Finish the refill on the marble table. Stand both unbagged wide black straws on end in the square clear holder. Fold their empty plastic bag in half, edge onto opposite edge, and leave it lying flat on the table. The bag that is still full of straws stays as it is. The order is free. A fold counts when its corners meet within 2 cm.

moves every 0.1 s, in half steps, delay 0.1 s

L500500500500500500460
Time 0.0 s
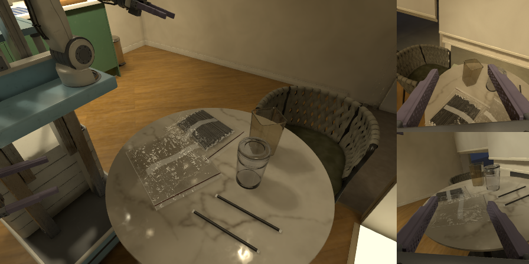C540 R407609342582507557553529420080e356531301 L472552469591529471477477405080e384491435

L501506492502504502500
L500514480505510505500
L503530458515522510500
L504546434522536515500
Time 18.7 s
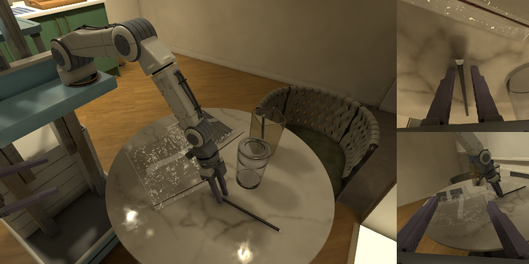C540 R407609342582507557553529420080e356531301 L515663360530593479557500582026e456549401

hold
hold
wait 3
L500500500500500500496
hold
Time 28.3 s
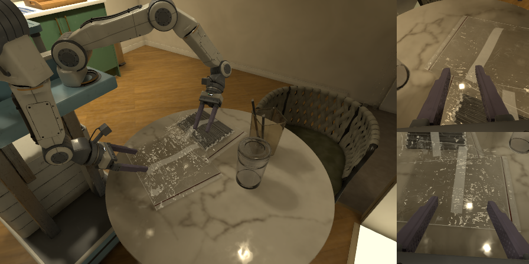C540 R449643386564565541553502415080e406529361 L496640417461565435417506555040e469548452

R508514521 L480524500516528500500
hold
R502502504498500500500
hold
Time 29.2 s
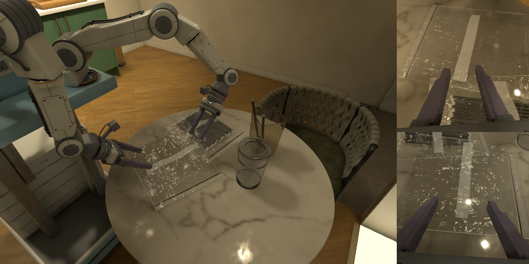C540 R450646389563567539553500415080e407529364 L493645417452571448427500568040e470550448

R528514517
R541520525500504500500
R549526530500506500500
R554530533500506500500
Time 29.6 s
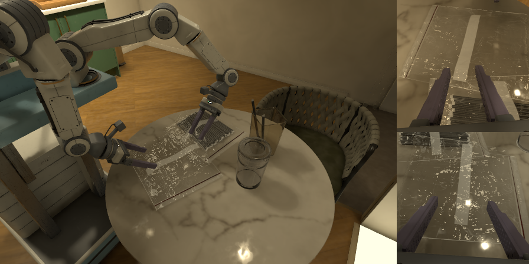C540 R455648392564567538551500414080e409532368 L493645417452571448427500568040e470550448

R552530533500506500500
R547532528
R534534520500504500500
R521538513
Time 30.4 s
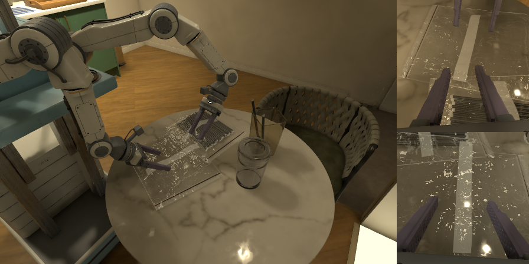C540 R464659398565567536548500413080e414543374 L493645417452571448427500568040e470550448

R500524500
R500518500
hold
hold
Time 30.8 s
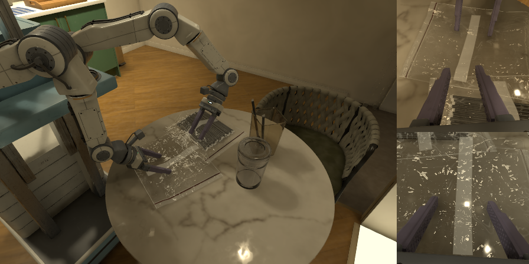C540 R464662398565567536548500412080e415547374 L493645417452571448427500568040e470550448

hold
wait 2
R498502496 L498502500500502500500
R497502490500500500500 L498504498
R496502479500498498500 L498506498
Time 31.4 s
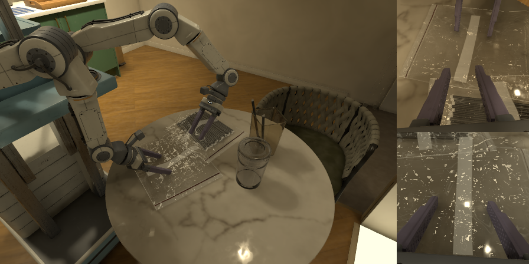C540 R464662397565567536548500412080e415547374 L493645417451571448427500568040e470550448

R493502471500496498500 L498508496500502500500
R492502463502492496500 L497512496
R493502455502488496500 L497514494500504500500
R494502451502482496500 L495514493
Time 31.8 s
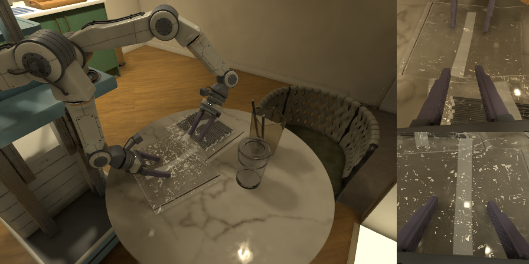C540 R463662392565565539551500414080e416548368 L492647416451570449428500569040e470551447

R494502449500478496500 L495514493500504500500
R494502449502476496500 L495516495
R494502451502476496500 L495516495500504500500
R493502455502478496500 L497516496
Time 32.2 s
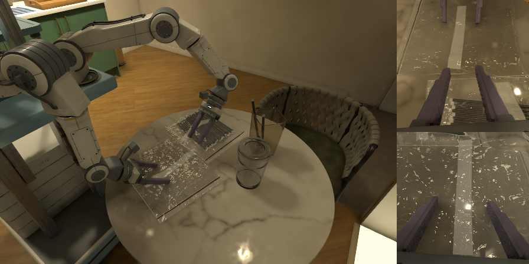C540 R463662385562563547561500420080e415549356 L491649415450570450429500570040e470553446

R494502463500480498500 L497512496
R495504473500482498500 L498510496500502500500
R496504481500486498500 L498508498
L498512498
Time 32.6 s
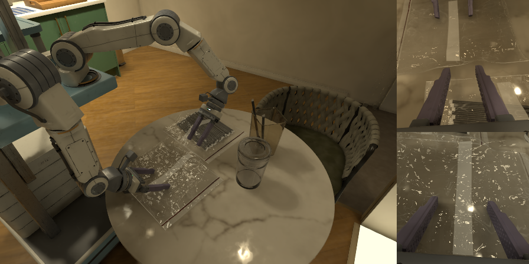C540 R462662380558561554568500427080e414550349 L491651414449570450430500571040e471555446

L496516498
L497526496
L495536493
L495542493
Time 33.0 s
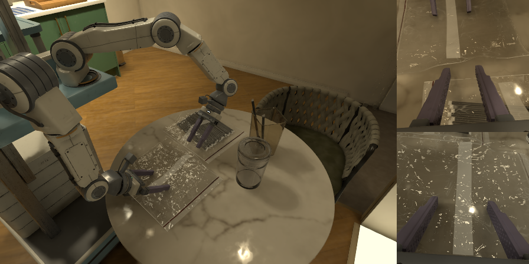C540 R462662379557561555569500428080e414551348 L490654414449570451430500572040e471557445

L493542493
L493538495
R500504500 L495530495
L496520498
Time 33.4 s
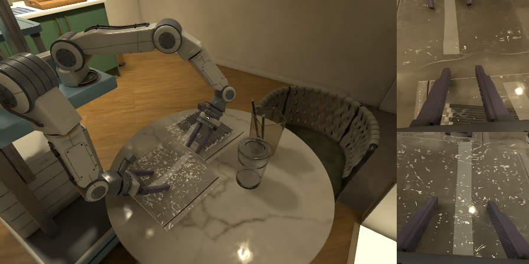C540 R462662379557561555569500428080e414551348 L489661413449570450430500572040e472561445

hold
hold
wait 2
L497500496
L493500493
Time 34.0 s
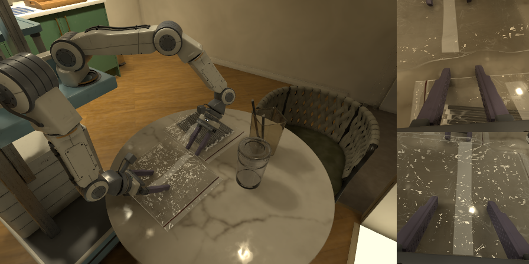C540 R462662379557561555569500428080e414551348 L489661413449570451430500572040e472562445

L488500486
L482500482
L479498477
L479494477
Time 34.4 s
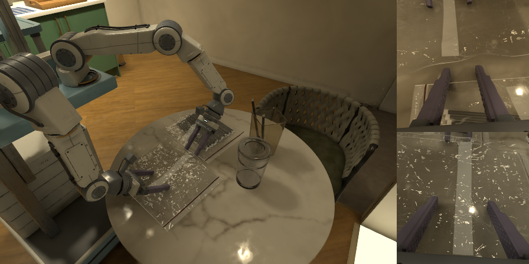C540 R462662379557561555569500428080e414551348 L487662411449570451430500572040e472560443

L481488478
L483480478
L488472478
L492466481
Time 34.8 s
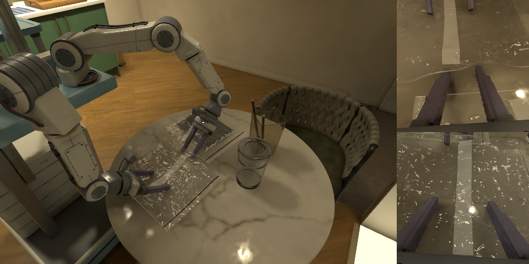C540 R462662379557561555569500428080e414551348 L484660407449570451430500571040e471556441

L498468484
L499472488
hold
hold
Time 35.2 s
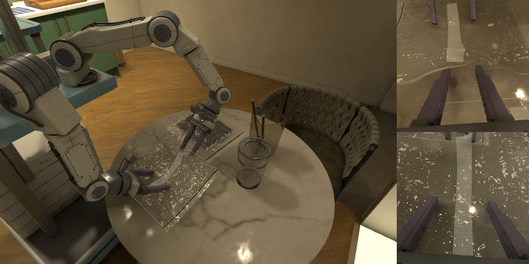C540 R462662379557561555569500428080e414551348 L484655405449571451430500571040e470552440

hold
hold
hold
L504502502
L507506509
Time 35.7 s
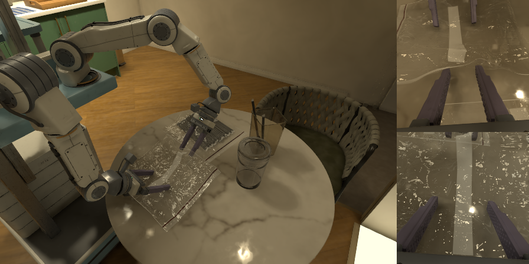C540 R462662379557561555569500428080e414551348 L484654405449570451430500572040e470552440

L514510518
L519516524
L525520529
L526524531
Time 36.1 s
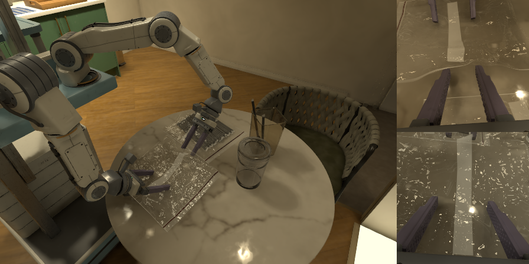C540 R462662379557561555569500428080e414551348 L487657408449570451430500572040e471556442

L525526529
L521526523
L514524516
L509520511
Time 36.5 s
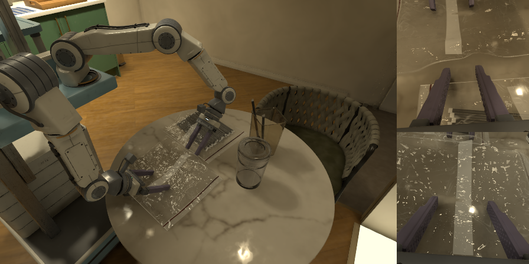C540 R462662379557561555569500428080e414551348 L490660412449570450430500572040e472562444

hold
L502508502
hold
hold
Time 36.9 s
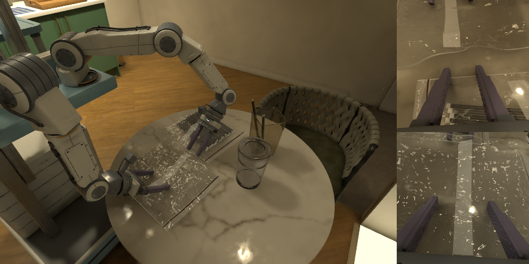C540 R462662379557561555569500428080e414551348 L490662412449570451430500572040e472564445

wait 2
L498500496
L495500493
L490500487
L484500482
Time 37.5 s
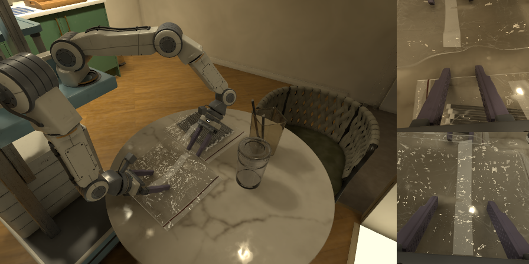C540 R462662379557561555569500428080e414551348 L490662412449570451430500571040e472563444

L481500478
L481500476
L481500476
L481500476
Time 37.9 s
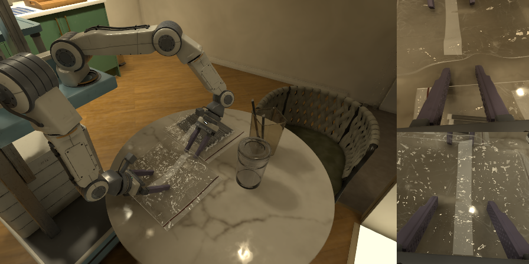C540 R462662379557561555569500428080e414551348 L487662409449570451430500572040e472561442

L481500478
L480500479
L484500484
L488500486
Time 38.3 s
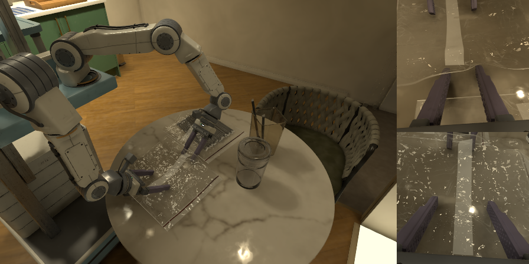C540 R462662379557561555569500428080e414551348 L484662405449570451430500572040e471559440

hold
hold
hold
hold
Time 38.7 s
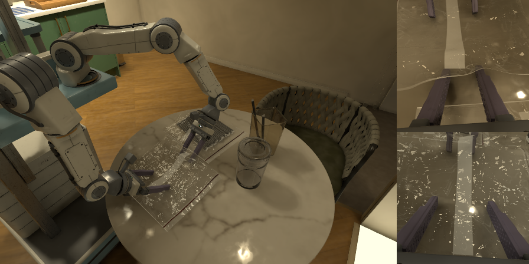C540 R462662379557561555569500428080e414551348 L483662404449570451430500572040e471558439

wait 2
L500496500
L500490500
L498480498
L498472498
L499466494
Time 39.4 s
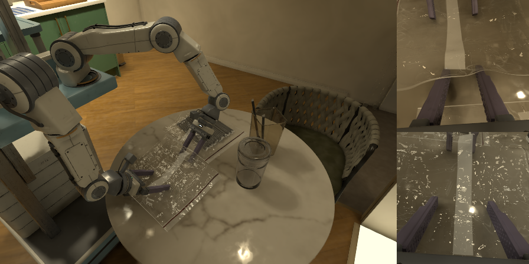C540 R462662379557561555569500428080e414551348 L483660404449570451430500571040e471556439

L499462494
L499466494
L499474494
L498484496
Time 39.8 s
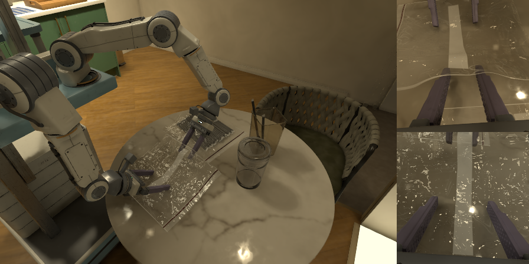C540 R462662379557561555569500428080e414551348 L483655403449571451430500571040e470552438

hold
hold
hold
hold
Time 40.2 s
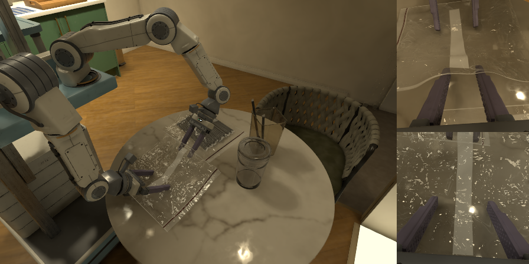C540 R462662379557561555569500428080e414551348 L482654402449570451430500571040e470551438

L502492496500500500540
L503484492
L502468484
L499456476
L494448467
